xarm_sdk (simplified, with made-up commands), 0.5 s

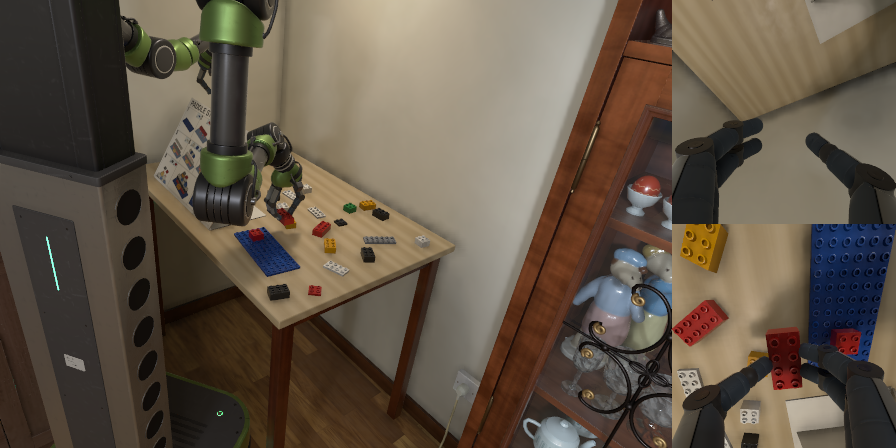R 405 -209 72, 0 1 -100, -79 62 1, 25, tips 0 -20 144, 12 22 146, -12 23 146. L 782 206 280, 37 1 -93, -35 93 -13, 44, tips 0 31 145, 12 -30 147, -12 -30 147. Base. Camera -706 -623 698, 85 20 -48, 28 -95 11
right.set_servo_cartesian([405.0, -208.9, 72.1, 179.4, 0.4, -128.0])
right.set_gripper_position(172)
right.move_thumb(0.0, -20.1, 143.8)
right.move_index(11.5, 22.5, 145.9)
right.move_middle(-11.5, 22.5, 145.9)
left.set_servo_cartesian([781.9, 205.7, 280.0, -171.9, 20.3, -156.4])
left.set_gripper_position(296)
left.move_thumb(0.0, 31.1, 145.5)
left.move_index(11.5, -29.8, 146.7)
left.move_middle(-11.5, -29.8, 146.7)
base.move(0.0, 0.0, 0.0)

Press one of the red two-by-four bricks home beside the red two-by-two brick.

right.set_servo_cartesian([306.0, -192.6, 61.9, 178.3, 0.0, -131.1])
right.set_gripper_position(71)
right.move_thumb(0.0, 2.0, 134.3)
right.move_index(11.5, 2.9, 139.3)
right.move_middle(-11.5, 3.3, 139.6)
left.set_servo_cartesian([782.2, 205.6, 280.0, -171.9, 20.3, -156.4])
left.set_gripper_position(298)
left.move_thumb(0.0, 31.4, 145.5)
left.move_index(11.5, -30.2, 146.8)
left.move_middle(-11.5, -30.2, 146.8)
base.move(-0.1, 0.0, 0.0)
